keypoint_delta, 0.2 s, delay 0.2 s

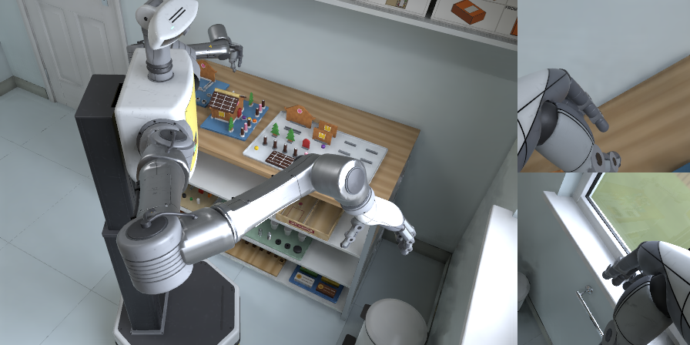R 274 769 606, 0 100 0, 100 0 3, 104, tips 9 -10 133, 25 112 135, 7 113 135, -11 113 131. L -59 1096 1852, 8 100 1, -42 4 -91, 16, tips 15 -28 134, 16 -73 135, 7 -47 80, -11 -43 71. Base. Camera 1265, 3 69 72, 100 -4 0

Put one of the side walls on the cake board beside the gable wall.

R500500500t500500500 L575505434506500493511499500t500500500i500500500m499500500r500500500 B500500500
